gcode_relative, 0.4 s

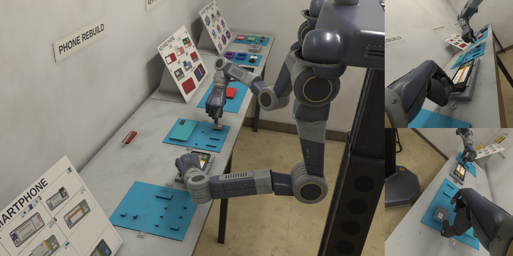R 417 -324 45, 0 4 -100, 0 100 4, 31, tips 16 15 110, 15 79 111, 6 44 73, -10 41 65, -21 39 58. L 427 60 41, 29 -54 -79, -38 70 -61, 0, tips 21 -44 80, 18 -48 125, 6 -43 74, -10 -40 66, -22 -39 60. Base. Camera 120 1131 849, 24 -84 -49, -96 -29 2

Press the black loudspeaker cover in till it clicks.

T1 G91 G1 X0.2 Y-1.4 Z-4.9 A0.1 B0.2 C0.2 S31.1
T1 M100 (middle) 0.0 0.1 -0.2
T1 M100 (ring) 0.0 -0.1 -1.0
T2 G91 G1 X-0.1 Y0.5 Z-10.6 A-0.3 B-0.4 C0.0 S0.0
